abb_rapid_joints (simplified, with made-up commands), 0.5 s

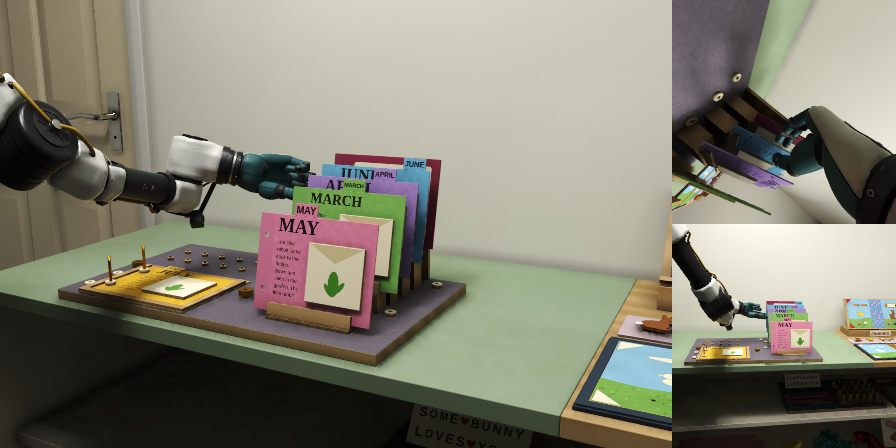R joints 9 33 59 -49 -53 6, 393 -683 160, -34 -93 -17, 93 -30 -21, 14, tips 15 32 125, 24 61 126, 6 62 126, -10 40 66, -21 39 59. Torso joints 432. Base. Camera -805 -974 400, 95 20 -23, 21 -98 -1
MoveAbsJ [8.9,32.9,59.4,-49.4,-53.3,6.0], v10, fine, tool0;
g_MoveTo 14.5;
Set_thumb [15.2,31.9,124.8];
Set_index [23.6,61.2,125.7];
Set_middle [6.3,61.6,125.6];
Set_ring [-10.0,40.0,66.4];
Set_little [-21.0,39.1,59.3];
Set_torso [432.3];
Set_base [0.0,0.0,0.0];

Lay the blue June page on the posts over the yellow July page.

MoveAbsJ [8.8,34.2,57.7,-49.2,-51.7,7.4], v30, fine, tool0;
g_MoveTo 14.6;
Set_thumb [15.4,31.3,124.1];
Set_index [23.5,60.7,125.0];
Set_middle [6.3,61.9,125.3];
Set_ring [-10.1,40.0,66.6];
Set_little [-21.6,39.0,58.9];
Set_base [0.0,-0.1,0.0];
